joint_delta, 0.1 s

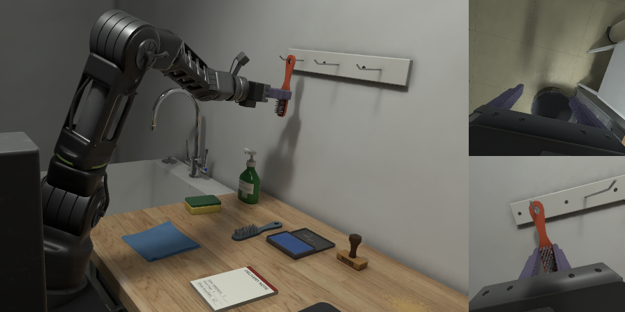R joints 36 -18 -24 111 -128 37 118, 178 -813 355, 0 -99 -10, -100 0 0, 30. L joints -31 27 -30 78 -7 79 5, 549 198 158, 0 0 -100, 0 -100 0, 110. Torso joints 541. Camera -697 0 492, 77 -58 -27, -58 -81 8

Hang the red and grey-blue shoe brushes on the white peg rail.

R490530469499402522596471
